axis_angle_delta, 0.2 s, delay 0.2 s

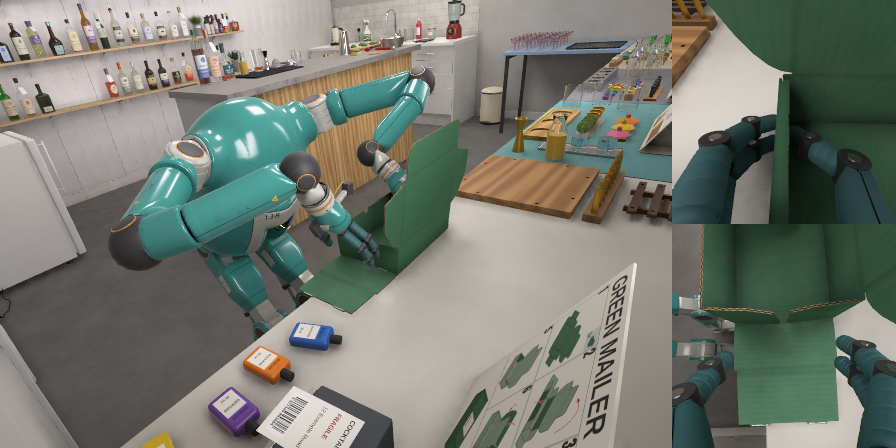R 496 -133 878, 0 45 -90, 100 0 0, 103, tips 0 -61 146, 12 60 147, -12 60 147. L 538 164 837, 80 3 -60, 0 -100 -5, 5, tips 0 11 143, 12 -12 146, -12 -11 145. Base. Camera 979 -674 1326, -61 64 -47, 76 64 -11

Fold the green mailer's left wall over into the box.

right position: 0.1 0.0 -0.1; rotation: -0.70 0.71 -0.05 0.2; gripper: 10.4; thumb: 0.0 -0.1 0.0; index: 0.0 0.0 0.0; middle: 0.0 0.0 0.0
left position: 0.0 0.2 -0.9; rotation: 0.39 -0.91 0.16 0.6; gripper: 0.1; thumb: 0.0 -0.8 -0.3; index: 0.0 0.9 -0.3; middle: 0.0 0.7 -0.3
base: 0.0 0.0 0.0
